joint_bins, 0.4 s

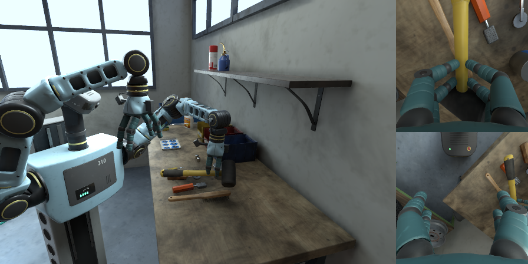R joints 161 -5 -122 56 -14 109 143, 348 33 334, 0 0 -100, 0 100 0, 112, tips 19 -66 131, 19 66 131, -19 66 131, -19 -66 131. L joints -29 138 35 89 -46 89 133, 471 296 136, -5 -4 -100, -32 95 -2, 8, tips 19 12 129, 19 -11 129, -19 -15 131, -19 15 130. Torso joints 592. Camera 798 -401 556, -47 82 -31, 86 50 1

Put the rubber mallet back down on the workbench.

128 128 128 128 128 128 128 255 128 128 128 128 128 128 128 128 128 128 128 128 90 128 147 120 149 49 158 0 128 128 128 128 128 128 128 128 128 128 128 128 128
